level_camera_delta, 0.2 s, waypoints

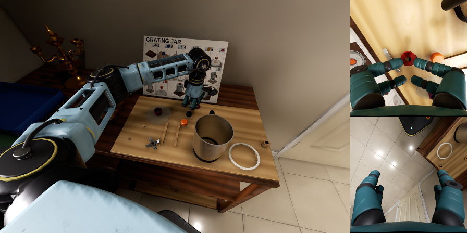R 420 146 22, 0 100 0, -48 0 88, 112, tips 19 -66 131, 19 66 131, -19 66 131, -19 -66 131. L 82 455 463, 0 100 1, -52 1 -86, 16, tips 19 16 109, 19 -17 110, -19 -12 107, -19 12 107. Base. Head 33 49. Camera 526, 0 75 66, 100 0 0

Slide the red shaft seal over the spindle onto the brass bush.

R500500500500500500500i500500500m500500500r500500500 L416481506499486501485t500496498i500506497m500501500r500499500 B500500500
